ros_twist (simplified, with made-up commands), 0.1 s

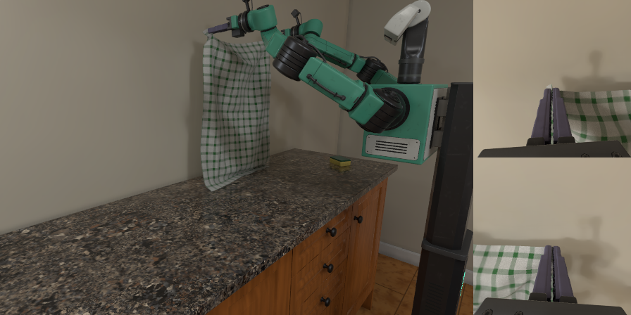R 688 -159 602, 100 0 -8, 0 -100 0, 2. L 689 190 600, 99 11 -9, 11 -99 0, 2. Camera -171 1014 405, 65 -72 -24, -75 -67 0

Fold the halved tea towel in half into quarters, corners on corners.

right_twist: {linear: {x: 0.053, y: 0.003, z: 0.121}, angular: {x: -0.03, y: -0.36, z: 0.01}}
right_gripper: {position: 0.002}
left_twist: {linear: {x: 0.054, y: -0.005, z: 0.118}, angular: {x: 0.04, y: -0.39, z: 0.01}}
left_gripper: {position: 0.003}
